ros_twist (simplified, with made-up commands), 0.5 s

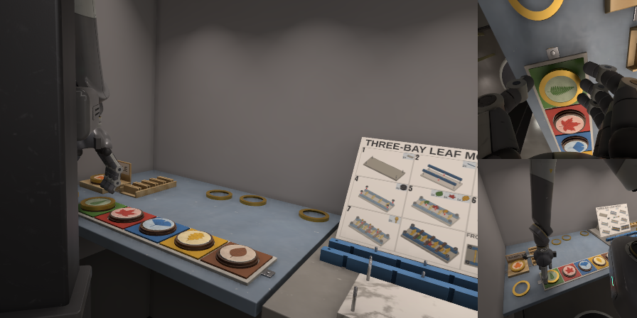R 446 -56 66, 0 0 -100, 42 -91 0, 77, tips 0 -52 176, 30 49 178, 0 49 178, -30 49 178. Base. Camera -583 -176 358, 94 -30 -19, -29 -95 7

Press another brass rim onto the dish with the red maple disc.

twist: {linear: {x: 0.183, y: 0.158, z: -0.009}, angular: {x: -0.01, y: 0.01, z: -0.91}}
gripper: {position: 0.078}
thumb: {thumb_x: 0.000, thumb_y: 0.000, thumb_z: 0.000}
index: {index_x: 0.000, index_y: 0.000, index_z: 0.000}
middle: {middle_x: 0.000, middle_y: 0.000, middle_z: 0.000}
ring: {ring_x: 0.000, ring_y: 0.000, ring_z: 0.000}
cmd_vel: {linear: {x: 0.000, y: 0.000}, angular: {z: 0.000}}
